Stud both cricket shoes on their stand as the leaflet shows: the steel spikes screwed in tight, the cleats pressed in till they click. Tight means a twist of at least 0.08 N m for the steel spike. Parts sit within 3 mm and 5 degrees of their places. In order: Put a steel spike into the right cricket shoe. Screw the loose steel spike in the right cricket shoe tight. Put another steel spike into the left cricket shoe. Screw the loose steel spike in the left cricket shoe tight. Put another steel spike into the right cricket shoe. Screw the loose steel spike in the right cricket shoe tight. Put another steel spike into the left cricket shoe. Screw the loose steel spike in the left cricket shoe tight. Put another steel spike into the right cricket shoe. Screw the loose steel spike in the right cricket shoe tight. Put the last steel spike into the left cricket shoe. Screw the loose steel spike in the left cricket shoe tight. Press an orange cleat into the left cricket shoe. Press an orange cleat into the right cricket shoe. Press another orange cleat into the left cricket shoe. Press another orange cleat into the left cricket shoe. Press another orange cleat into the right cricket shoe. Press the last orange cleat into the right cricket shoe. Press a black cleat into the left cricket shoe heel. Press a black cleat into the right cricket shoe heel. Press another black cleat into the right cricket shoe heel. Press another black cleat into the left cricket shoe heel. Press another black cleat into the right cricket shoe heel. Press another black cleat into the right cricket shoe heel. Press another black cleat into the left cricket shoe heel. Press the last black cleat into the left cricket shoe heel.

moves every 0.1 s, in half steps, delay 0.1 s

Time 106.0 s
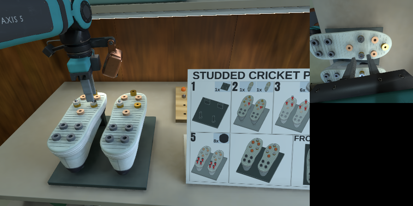C534 R449572380500600500481500598032

R501498498500400500500
R501498498500400500500
R500498497502400501500
R502498499501406502500
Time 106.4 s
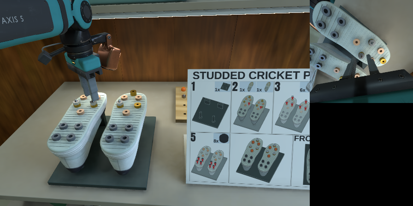C534 R449572380500600500424501566032

R509494504500436500500
R524490510502466499500
R548486521502482499500
R574486530504480501500
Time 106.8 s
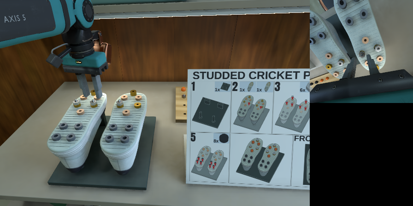C534 R451571381500600500403500525032

R596490542506476499500
R608498544508472498500
R614506546508470497500
R615516547508468495500
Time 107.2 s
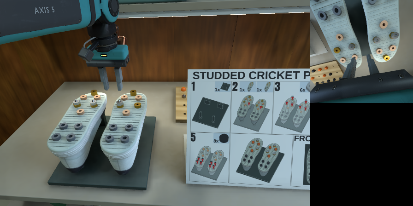C534 R468570388500600504400499510032

R614526547508468496500
R610536547510468494500
R605546545510468493500
R602556544509466491500
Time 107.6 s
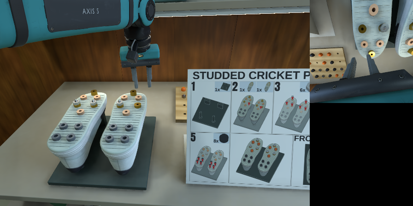C534 R489575398500600509401501489032

R598562543510466491500
R596564545508468492500
R598560543509468492500
R601556544507466492500
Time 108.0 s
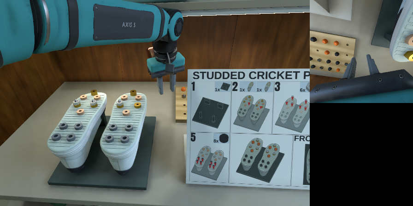C534 R509586406502599515406507467032

R605548545506466491500
R606540546502466492500
R606532547499466493500
R608528549497466493500
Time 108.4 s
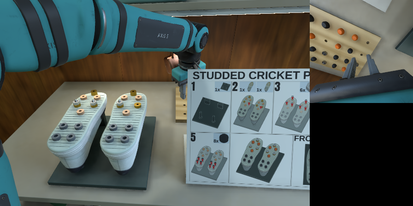C534 R529596415502598518416512447032

R607524549497466493500
R606522550497468495500
R596518546496470496500
R583516544496474496500
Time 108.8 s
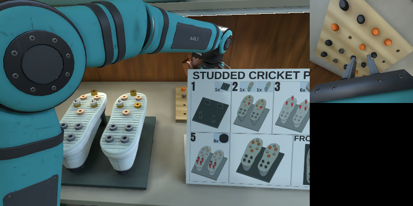C534 R550602425502599517430513429032

R562510533496482496500
R542504523497488497500
R519500511
hold
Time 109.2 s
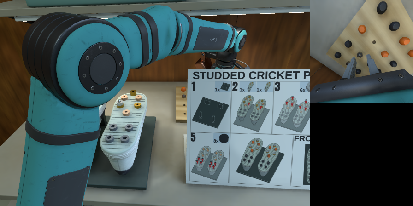C534 R563605432501599514441512420032

hold
R498496497500500500500
hold
hold
R499506498494500499500
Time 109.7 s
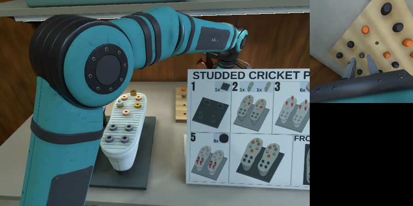C534 R564605433501599514442512419032

R499516498488498501500
R500522500484498502500
R499520498484500502500
R499514498486500500500
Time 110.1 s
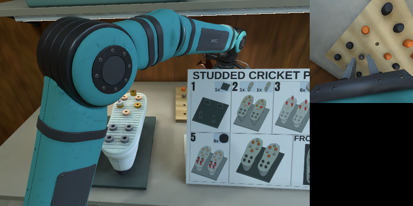C534 R564608433500600508442506418032

R498510497
R499506498496500501500
hold
R499498498498500501500
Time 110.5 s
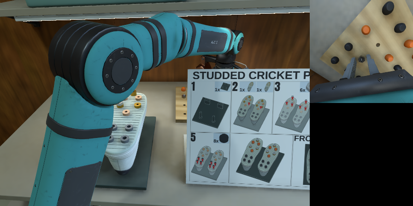C534 R564610433500600501442501418032

hold
R499496498500500500481
hold
hold
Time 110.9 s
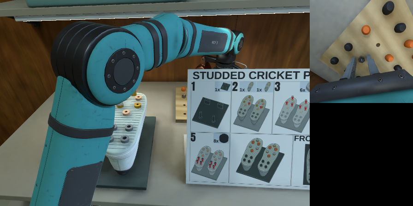C534 R564611433499600500442500418028

hold
R499490498
R499476498500500500493
R498472497500500500504
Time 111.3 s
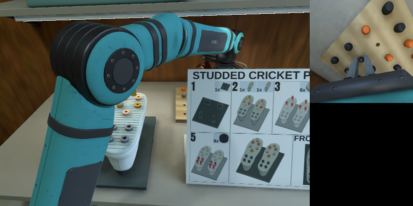C534 R564610433500600500442500418018

R498480497
hold
hold
hold
hold
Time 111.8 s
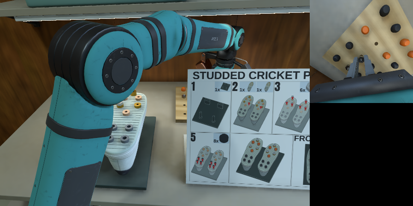C534 R563607433500600500442500418018

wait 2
R493494490502500499500
R484490477506498498500
R467480457513496498500
R453470443516494499500
R432462433516492499500
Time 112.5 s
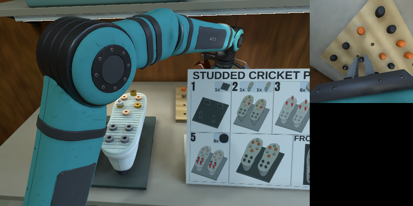C534 R561606429500600504443503418018

R416462429512492497500
R405464431509492496500
R399464434504490495500
R398464441501490497500
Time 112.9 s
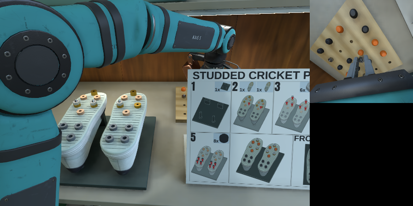C534 R546600417502599513448512415018

R395460444496490498500
R394454450494490497500
R393448454492490498500
R393444459490490498500
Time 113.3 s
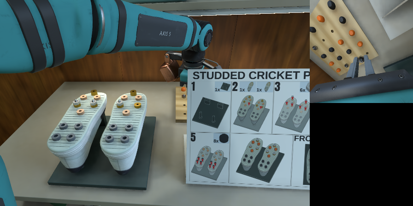C534 R526593406504599512454512412018

R395442459488490499500
R397442456487490500500
R398442450487492501500
R406444438491492504500
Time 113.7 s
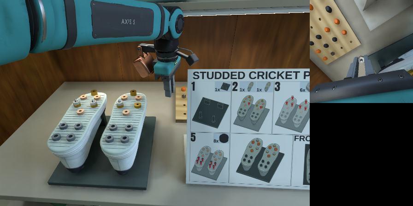C534 R506582398505600505460507408018

R413448426493492505500
R427458421496492506500
R440472427497492508500
R455488442
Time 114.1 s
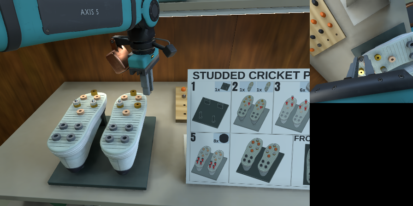C534 R490573385503600501465502406018

R471496459499496504500
R484500478
hold
R499498496
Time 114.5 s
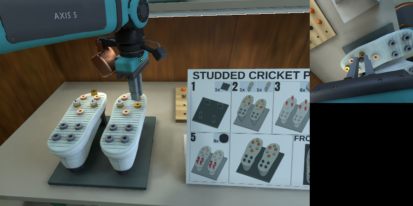C534 R483572377500600501468501405018

hold
hold
R499504498
R499512498
R499516498
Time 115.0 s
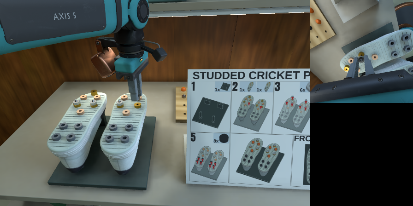C534 R483572377500600500468500405018

R499514498
R499510498
R499508498
R499506498
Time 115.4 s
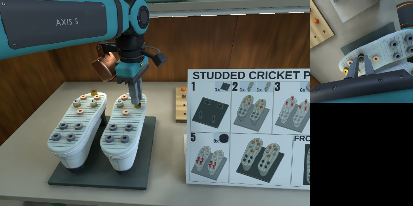C534 R483576377500600500468500405018

R499506498
hold
hold
R499500498500546500500
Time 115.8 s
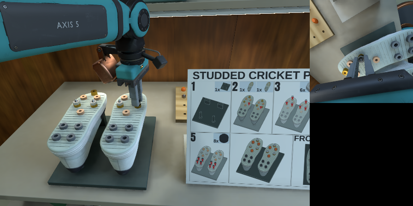C534 R483577377500600500468500405018

R499500498500592500500
R499500498500620500500
R501500497500624500500
R500500497500626500500
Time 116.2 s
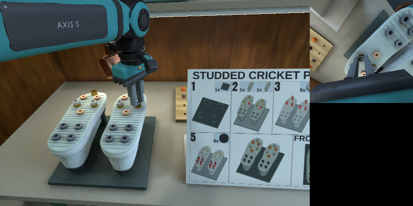C534 R483577377500600500429500430018

R499500497500626500500
R499500497500626500500
R498500498500624500500
R500500498500624500500
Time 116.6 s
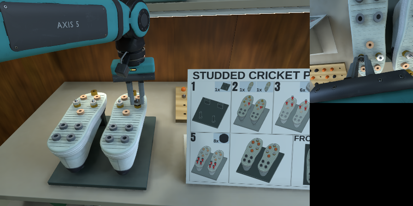C534 R483577377500600500400500505018

R499500498500624500500
R499500498500626500500
R499500498500626500500
R500500497500624500500
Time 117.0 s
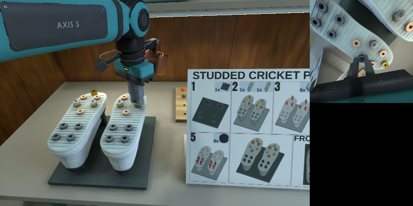C534 R483577377500600500436500577018

R499500497500624500500
R499498498500624500500
R500498498500626500500
R500498498500624500500
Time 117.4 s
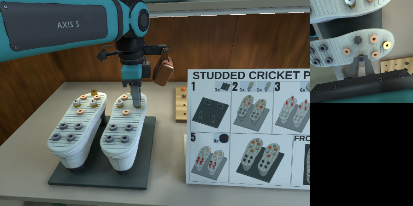C534 R483577377500600500513500599018

R499498498500624500500
R499498498500624500500
R499498499501624501500
R500498497502624501500
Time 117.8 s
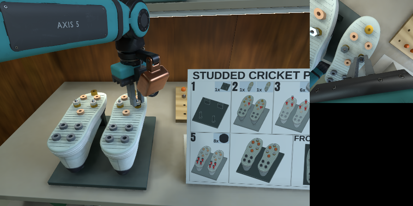C534 R483577377500600500582500557018

R499498497500616500500
R500498498500578500500
R500498498500536500500
hold
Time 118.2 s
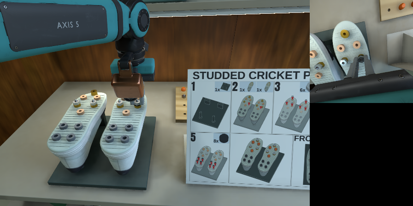C534 R483577377500600500599500488018

hold
hold
R500498498500454500510
R500498498500410500509
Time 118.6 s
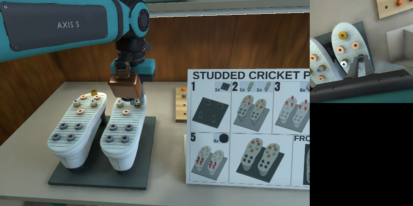C534 R483577377500600500599500485018

R500498498500382500500
R498498498500380500500
R499498497500380500500
R499498497501380498500
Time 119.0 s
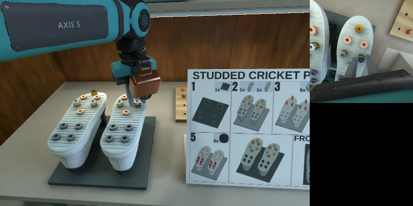C534 R483577377500600500587500549027

R500498497501378498500
R499498498502378499500
R499498498500378500500
R500498498500380500500
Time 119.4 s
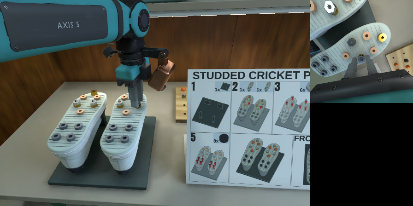C534 R483577377500600500525500597027

R498498498500380500500
R498498498500380500500
R499498497500378500500
R499498497502378501500
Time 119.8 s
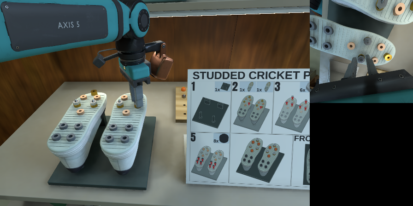C534 R483577377500600499447501585027

R500498497501380501500
R500498497500380500500
R499498498500380500500
R500498498500378500500
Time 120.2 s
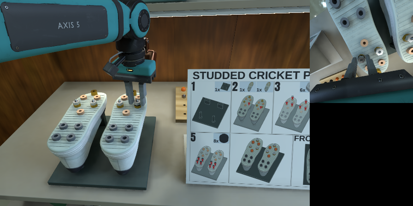C534 R483577377500600500402500521027

R498498498500378500500
R498498498500378500500
R499498497500380500500
R499498497500380500500
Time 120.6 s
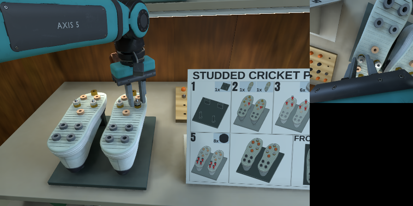C534 R483577377500600500417500444027

R500498497500380500500
R499498498500380500500
R499498498500378500500
R500498498500386500500
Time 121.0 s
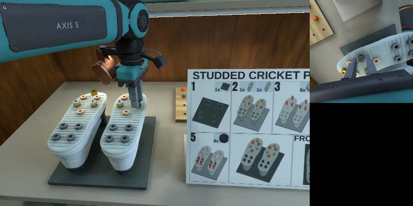C534 R483577377501600500483500401027

R500498498500424500500
R498498498500466500500
hold
hold
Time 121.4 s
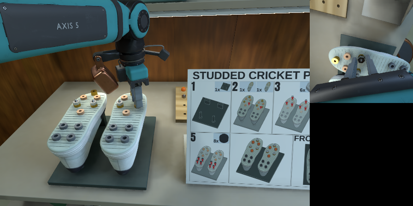C534 R483577377500600501536500407027

hold
R501498498500546500486
R501498498500590500500
R501498498500618500500
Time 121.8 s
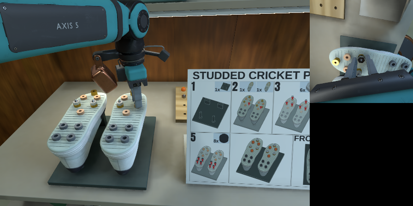C534 R483577377500600500520500402020

R498496498500620500500
R500496498500622500500
R499496498500622500491
R499496498500622500500
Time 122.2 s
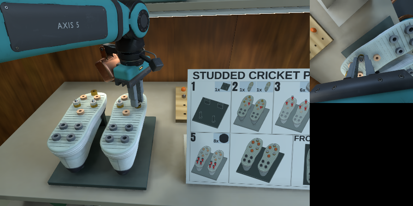C534 R483577377500600499443500417019

R499496498500620500500
R500496497502620501500
R499496497503620499500
R499496498501622498500
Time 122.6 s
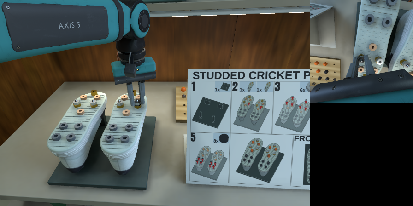C534 R483577377499600500401499483019

R498496498500622500500
R500496498500622500500
R499496498500620500500
R499496498500620500500
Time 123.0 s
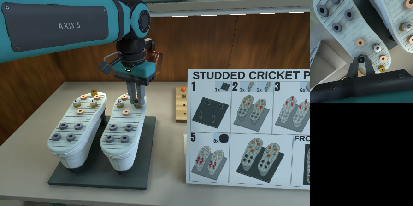C534 R483577377500600500420500560019

R499496499500620500500
R500496497498622499500
R499496497500622500500
R499496498500622500500
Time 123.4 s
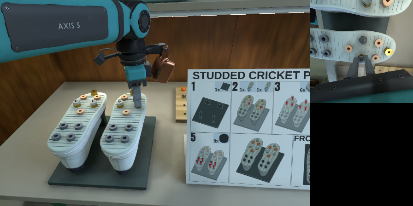C534 R483577377500600500488500599019

R498496498500620500500
R500496498498620500500
R499496498500620500500
R499496498500622500500
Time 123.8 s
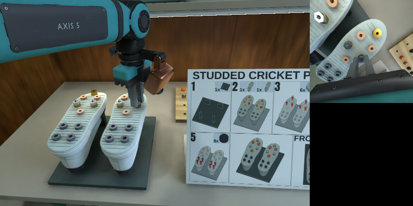C534 R483578377500600500563500578019

R499496499500622500500
R499496497499622502500
R499496497500614500500
R498496498500576500500
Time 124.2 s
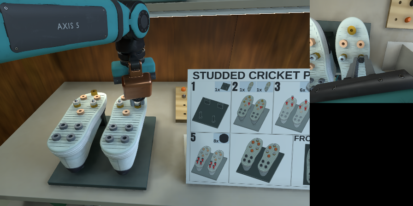C534 R483578377500600500600500508019

R498496498500534500500
hold
hold
hold
R500496498500456500510
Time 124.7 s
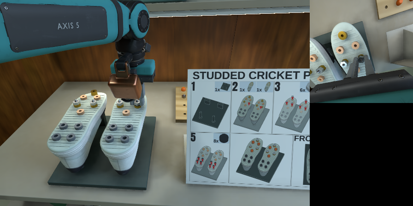C534 R483578377500600500599500484019

R500496498500410500508
R500496498500382500500
R498498498500380500500
R499498497500380500500
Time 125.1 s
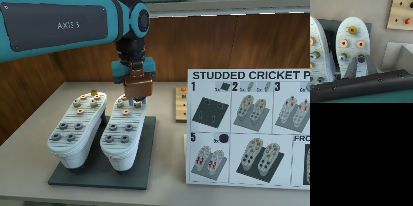C534 R483577377500600500595500531027

R499498497500378500500
R500498497500378500500
R499498498500378500500
R499498498500380500500
